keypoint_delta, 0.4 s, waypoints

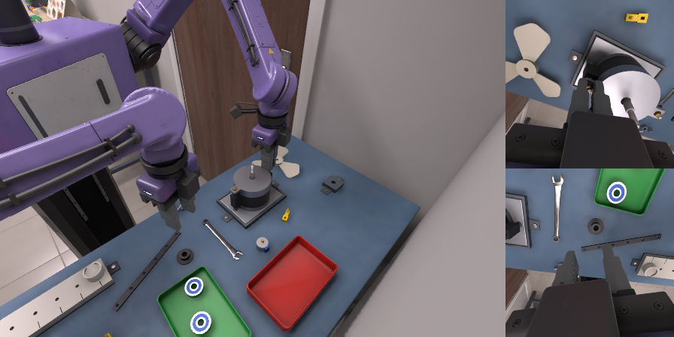R -131 398 300, -1 100 0, -44 0 -90, 35. L 47 443 500, 0 100 -1, -53 -1 -85, 9. Base. Camera 544, 1 68 73, 100 -1 0

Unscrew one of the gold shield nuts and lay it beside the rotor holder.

R500500500 L499500499527500509473500493 B500500500
